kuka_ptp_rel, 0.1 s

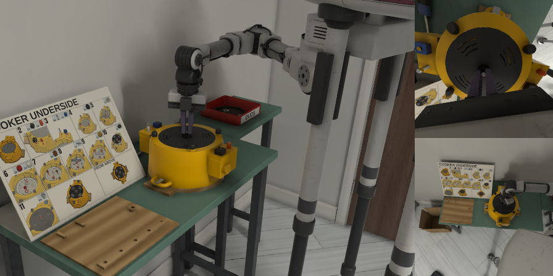R joints 23 93 -88 129 -86 90 153, 522 248 913, 0 0 -100, -74 -68 0, 9. Torso joints 635. Base. Camera -462 1044 1447, 68 -61 -41, -65 -76 4

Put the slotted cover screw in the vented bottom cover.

GRIP(24.2)
